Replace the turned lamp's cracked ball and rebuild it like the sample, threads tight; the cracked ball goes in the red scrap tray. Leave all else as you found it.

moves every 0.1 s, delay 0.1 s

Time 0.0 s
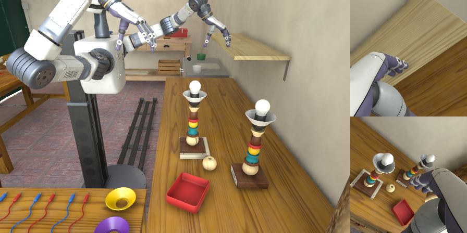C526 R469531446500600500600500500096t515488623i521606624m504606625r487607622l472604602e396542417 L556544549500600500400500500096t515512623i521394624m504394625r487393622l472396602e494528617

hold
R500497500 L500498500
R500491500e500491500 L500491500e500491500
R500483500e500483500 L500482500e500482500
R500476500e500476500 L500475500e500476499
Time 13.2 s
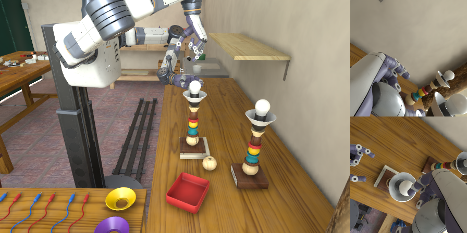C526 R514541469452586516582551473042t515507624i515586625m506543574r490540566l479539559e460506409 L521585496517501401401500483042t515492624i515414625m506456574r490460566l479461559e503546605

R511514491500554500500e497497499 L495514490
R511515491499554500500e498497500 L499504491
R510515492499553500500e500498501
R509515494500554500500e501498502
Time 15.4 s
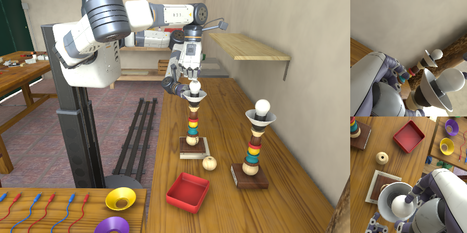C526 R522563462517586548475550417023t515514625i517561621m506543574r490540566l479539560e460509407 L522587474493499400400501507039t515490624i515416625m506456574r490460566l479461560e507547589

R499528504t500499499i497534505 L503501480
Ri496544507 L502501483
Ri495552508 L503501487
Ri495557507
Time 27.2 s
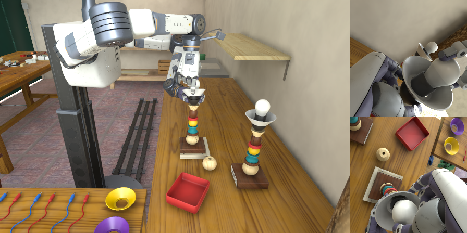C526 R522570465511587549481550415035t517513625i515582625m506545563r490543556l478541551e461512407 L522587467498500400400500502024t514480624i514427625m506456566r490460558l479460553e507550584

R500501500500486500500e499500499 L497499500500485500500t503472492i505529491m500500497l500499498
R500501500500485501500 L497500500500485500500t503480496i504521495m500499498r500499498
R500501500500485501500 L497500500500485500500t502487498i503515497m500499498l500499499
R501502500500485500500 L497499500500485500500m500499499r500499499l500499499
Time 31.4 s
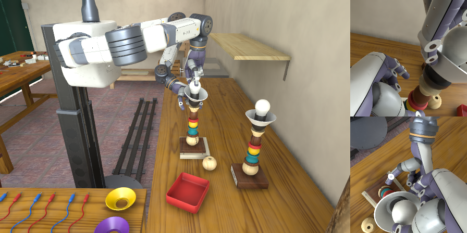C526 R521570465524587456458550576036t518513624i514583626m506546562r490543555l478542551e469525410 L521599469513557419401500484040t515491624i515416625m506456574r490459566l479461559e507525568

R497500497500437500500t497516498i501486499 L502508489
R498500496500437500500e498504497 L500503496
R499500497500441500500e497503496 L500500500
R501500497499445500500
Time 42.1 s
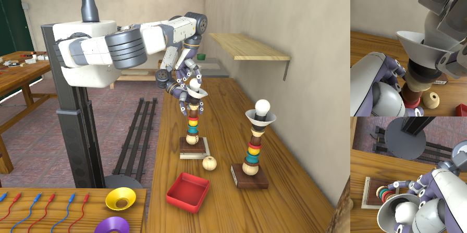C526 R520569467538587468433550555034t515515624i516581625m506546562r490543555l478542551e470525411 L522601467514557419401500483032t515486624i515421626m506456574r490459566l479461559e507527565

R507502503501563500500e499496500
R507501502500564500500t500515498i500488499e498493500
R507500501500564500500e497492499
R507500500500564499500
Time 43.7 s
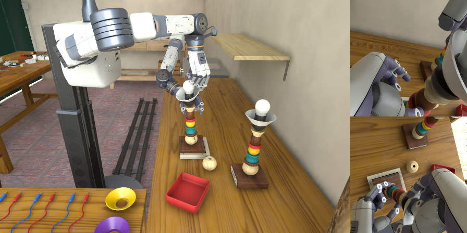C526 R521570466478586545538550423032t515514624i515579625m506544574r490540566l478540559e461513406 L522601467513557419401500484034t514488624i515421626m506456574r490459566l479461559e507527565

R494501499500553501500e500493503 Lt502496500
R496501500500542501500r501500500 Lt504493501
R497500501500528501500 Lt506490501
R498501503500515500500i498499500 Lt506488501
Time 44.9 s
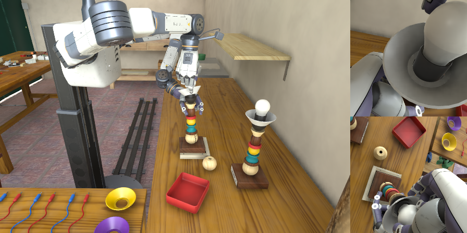C526 R520570466515587548474550417033t516514624i514580625m506544574r490540566l479539560e461511407 L522601466513557419401500484028t517482624i515421626m506456574r490459566l479461559e507527565

R500499502500498500500t500513499i502486499m500500497r500500497l500500497 Lt499499500
R500500502500496500500t499514498i501484498m500500497r500500497l501500497 Lt499499499
R500500502500494500500t499514498i501484498m500500497r500500497l501500497 Lt499499499
R500500502501490500500t499514498m500500497r500500497 Lt499499500
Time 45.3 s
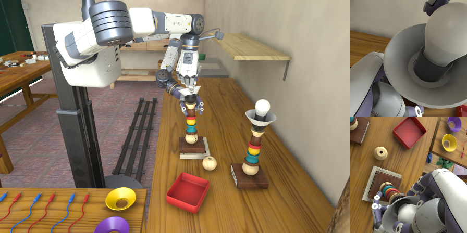C526 R521570466514587548476550416028t517517624i515577625m506544571r490540563l479539557e461511407 L522601467514557419401500483030t516484624i515421626m506456574r490459566l479461559e507527565

R501500502501483500500m500500497r500500497l500500498 Lt499499500
R503500501501472500500m500500497r500500497l500500498
R504500502500460500500m500500497r500501497l500501498e500503499 Lt498499500
R505500503500449500500m500500497r500501497l500501498e501505499
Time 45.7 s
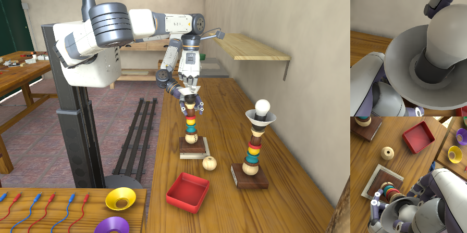C526 R521570466499587550501550413027t518518625i515577625m506544567r490540560l479539554e461512407 L522601467514557419401500483032t516486624i515421626m506456574r490459566l479461559e507527565

R505500505501441499500m500500497l500501498e503507500
R504499507501437499500t497512498i502486498r500501498e504509500
R503499507501436499500m500501498l500501499e505509501
R502499508500436500500t498511498i502482497r500501499l500501499e507509503
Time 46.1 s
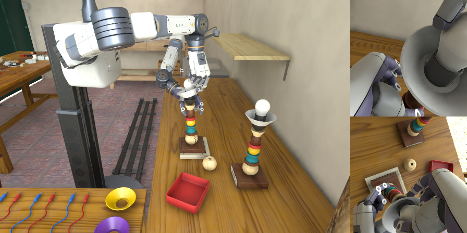C526 R522570466463587534563550441019t516525624i515574625m506544564r490541557l478541552e463515407 L522601466513557419401500484034t513488625i515421626m506456574r490459566l479461559e507527565

R501499507500437500500t500509498m500501499r500502499e508509504 Lt502494500
R499499506500437499500t499493502i499503501m500499508r500499507l501498506e507508504 Lt502494499
R498500505501437499500t497489502i498507501e507509504 Lt502494499
R498500504501436499500t497486502i498508501e508510505 Lt502496500
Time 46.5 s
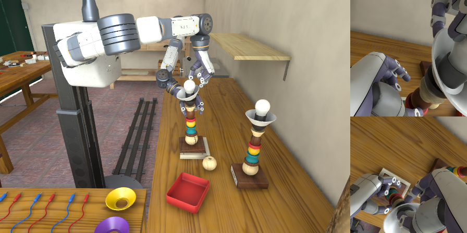C526 R521570468450586493586550511013t517529624i516569625m507544567r490541560l479540554e466519409 L522601467514557419401500483030t514484624i515421626m506456574r490459566l479461559e507527565

R497500504501437500500m500500505e507508505 Lt501501501
R496499503500438500500t499497500r500500502l500500502 Lt500503501
R496499502500437499500t499502500i500496500 Lt500503500
R496500502501436499500i501496500r500500502l500500502 Lt500502500
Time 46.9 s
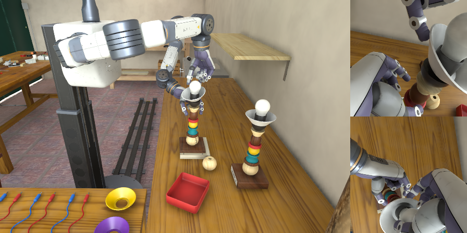C526 R521569468473586458547550573026t517518625i514575626m507543574r490540564l479539558e469522411 L522601467514557419401500483030t515484625i515421626m506456574r490459566l479461559e507527565

R497501500501436500500t497503500e504506503
R497501499500437500500
R497500498500437500500t496502499
R497501498501436500500
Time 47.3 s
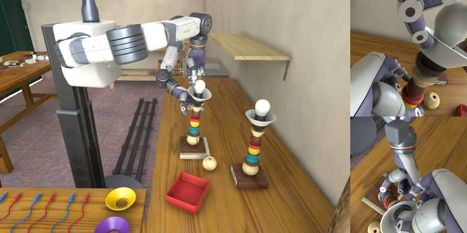C526 R520569468515586452474551582022t517521625i515572626m507543574r490540566l479539559e470525411 L522601467514557419401500483032t515485625i515421626m506456574r490459566l479461559e507527565

R498501497501436500500e500506498
R499501498500437500500t495504499
R500501498500437500500t493503499 Li501505500
R501501497500441501500e498504497 Li501506500
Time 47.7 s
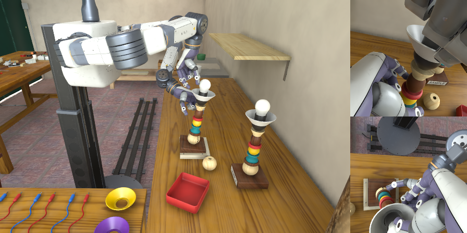C526 R520569467547586481420551533017t517525624i515572626m507543574r490540566l479539559e469527410 L522601467514557419401500483034t515485625i514417626m506456574r490459566l479461559e507527565

R502500496500450501500t495497501 Li501506500
R502500497500462500500t498495501 Li501506500
R502501498501475500500t501494502
R502501499500487500500t503495501
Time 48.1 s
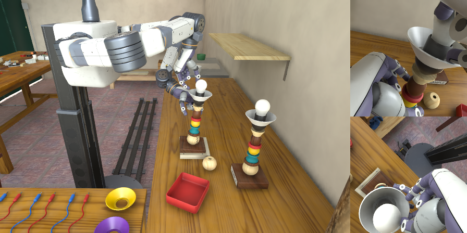C526 R520569467549587512416550479018t509525624i515572626m507543574r490540566l479539559e468529408 L522601467514557419401500483031t515486625i516423626m506456574r490459566l479461559e507527565

R501500500500496500500t504498501 Li499498500
Rt504500500 Li499497500
hold
Rt501498500i500502500
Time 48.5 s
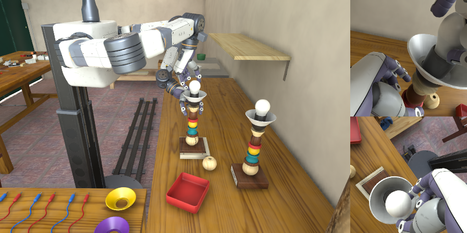C526 R520569467548587516418550474021t515522625i515572626m507543574r490540566l479539559e468529408 L522601467514557419401500483032t515486625i515421626m506456574r490459566l479461559e507527565

R500500500500503500500t500493500i500507500
R500500500500508500500
R500500502500519500500e501496502
R500500503500531500500
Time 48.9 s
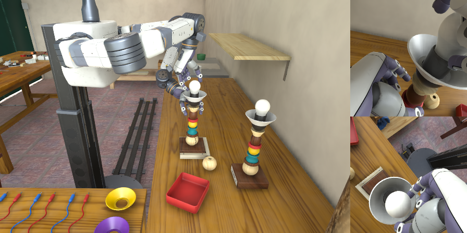C526 R520569467549587509415550484031t514515625i515579626m507543574r490540566l479539559e469528409 L522601467514557419401500483032t515486625i515421626m506456574r490459566l479461559e507527565

R501499504500544500500
R501500505500555500500e504495506
R502501505500561500500e503494505
R503500504500563500500e502493504
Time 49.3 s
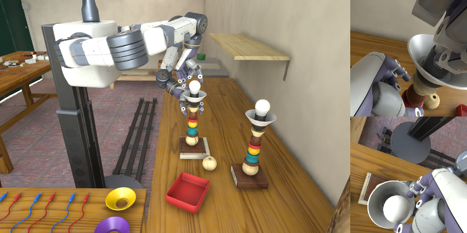C526 R521569468543586474426550545032t514514625i515579626m507543574r490540566l479539559e470526411 L522601467514557419401500483032t515486625i515421626m506456574r490459566l479461559e507527565

R503500503501563500500e501495502
R503500502501563500500t503502500
R504501500501562500500
R504501499500563500500t505503500e496492498
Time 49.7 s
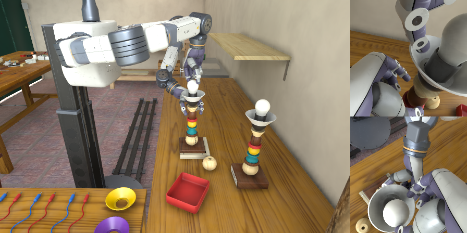C526 R521569468507587451488550586033t512513624i515579626m507543574r490540566l479539559e470524412 L522601467514557419401500483032t515486625i515421626m506456574r490459566l479461559e507527565

R504501498500563500500e495491497
R504501498501563500500t506504500e494493495
R503502497501564500500t507506500e493493494
R502502497500563500500 Lt501495500
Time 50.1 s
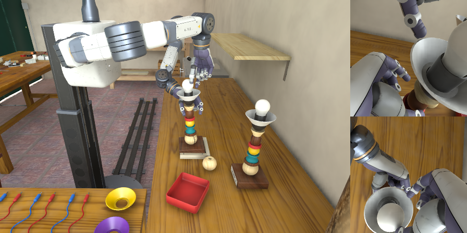C526 R522569467466587464559550563035t510511624i515579626m507543574r490540566l479539559e468521410 L521601466513557419401500484037t514491625i515421626m506456574r490459566l479461559e507527565

R501503497500563500500t510508500 Lt501493500
R501504497500563500500t510508500e491492493 Lt501492500
R500502495500563500500t505504500e490490493 Lt500497500
R499499494500563500500t497498500e491489495 Lt500501500
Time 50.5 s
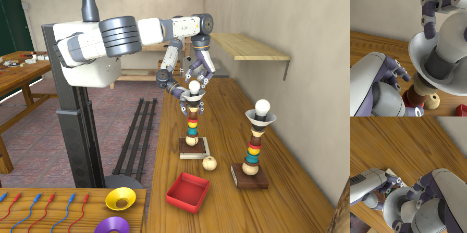C526 R522569467450586504586550494028t520518624i515579626m507543574r490540566l479539559e465517408 L522601467514557419401500483030t515484625i515421626m506456574r490459566l479461559e507527565

R498500494500563500500t495497500e492493495
R497500495500563500500t496497500e494493497
R496500496500563500500e495491499
R495500497500563500500e496490501
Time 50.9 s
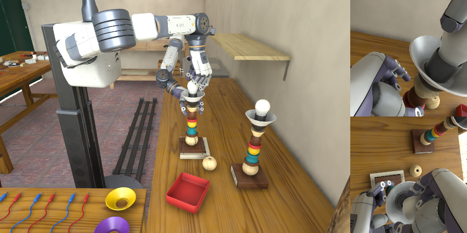C526 R521569467471587541550550430031t515515624i515579626m507543573r490540566l479539559e462514406 L522601467514557419401500483032t515486625i515421626m506456574r490459566l479461559e507527565

R495501498500560501500e498491502
R495502500500554501500m499501502e500493503
R496502502500543501500
R497502503500531501500 Lt500497500
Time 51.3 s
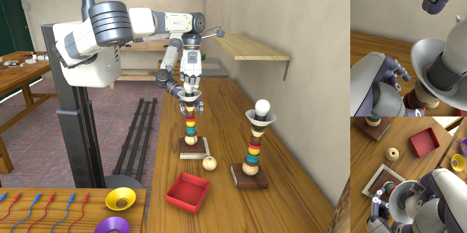C526 R521569466508587549488550414031t515515624i516579626m506544573r490540566l479539559e461511407 L522601467513557419401500484035t514489625i515421626m506456574r490459566l479461559e507527565

R498502503500517501500m500500502 Lt501495500
R498503503501507500500
Ri499499499 Lt501493500
R499503502m500501503 Lt501493499
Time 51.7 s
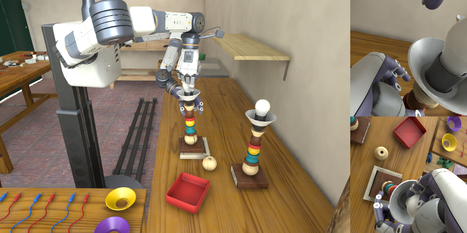C526 R521569466515587548474550417031t515515624i516579626m506543573r490540566l479539559e461510408 L521601467513557419401500484035t514489625i515421626m506456574r490459566l479461559e507527565

Lt501492499
Rm501501503 Lt502492499
Rt499505500i499500500m501500501
R500500502500499500500t500505500i500500501m500500499 Lt500500501
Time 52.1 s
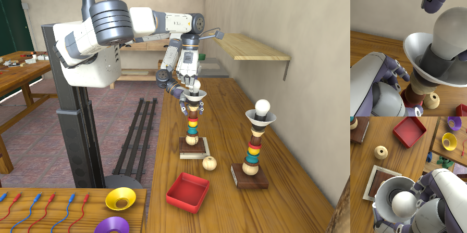C526 R521569466515587548474550417031t515516624i514581625m507544576r490540566l479539559e462511408 L522601467514557419401500483028t516482624i515421626m506456574r490459566l479461559e507527565

Lt499503501
R502500501500498500500t500504500i501499500 Lt499504501
R502500501500496500500t500502500i501495500m500500499
R502500501501491500500t500506499i501489499m500500497r500500498l500500498
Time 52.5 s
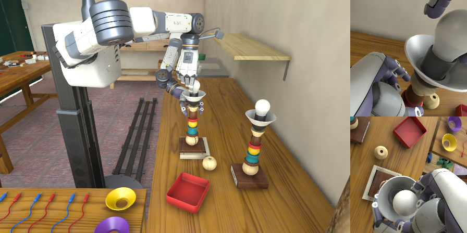C526 R521569466513587548476550416027t515521624i514583625m506544575r490540566l479539559e462511408 L522601467514557419401500483031t515485625i515421626m506456574r490459566l479461559e507527565

R502500501501486500500t501511498i502484499r500500497l501500497
R503500501500476500500i502485498m500500497
R504500501500465499500t501511498i502485498m500500497r500500497l501501497e500504498
R505500502500452499500t500511498i502485498m500500497r500500497e500504498
